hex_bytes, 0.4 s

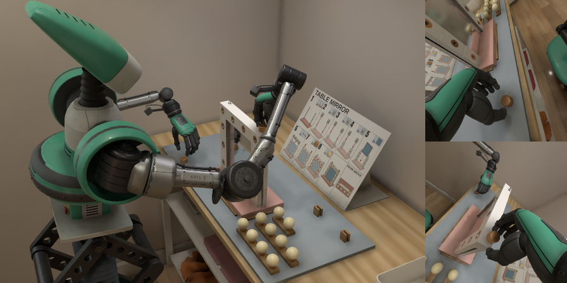R 143 697 1328, -1 100 0, -42 -1 91, 37, tips 15 22 124, 21 74 126, 4 74 126, -12 72 122, -28 74 110. L -135 958 1641, 0 100 1, -70 0 72, 42, tips 15 -18 125, 21 -75 125, 4 -76 125, -13 -76 122, -27 -78 109. Base. Camera 1026, -1 49 87, 100 2 0

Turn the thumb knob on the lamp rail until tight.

8D78AB7F7800800800A5280080080080080080080080080080080D8008008008008008008008008008009028008008008008008008008008008008008008008008008027FF7FD
